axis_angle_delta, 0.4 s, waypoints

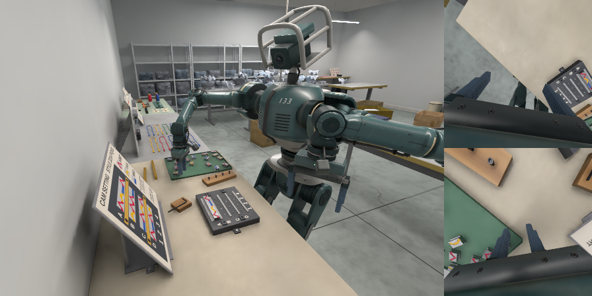R 419 -277 67, 0 1 -100, 70 72 1, 34. L 297 349 232, 0 0 -100, 39 -92 0, 110. Base. Camera 752 634 574, -49 -79 -38, -85 53 0

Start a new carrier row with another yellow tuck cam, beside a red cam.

right position: 0.3 -7.8 -1.5; rotation: -0.01 0.00 1.00 19.7
left position: 0.0 0.0 0.0; rotation: 0.99 0.10 -0.09 0.1
base: 0.0 0.0 0.0
